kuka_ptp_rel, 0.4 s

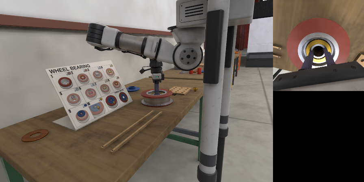R joints -28 107 97 140 85 73 -142, 480 -203 59, 1 0 -100, 54 -84 0, 35. Torso joints 624. Base. Camera 37 624 324, 56 -79 -25, -82 -56 -7

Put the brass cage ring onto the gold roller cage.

PTP_REL {A1 0.00, A2 0.01, A3 -0.01, A4 -0.04, A5 -0.10, A6 0.03, A7 0.05}
GRIP(27.7)
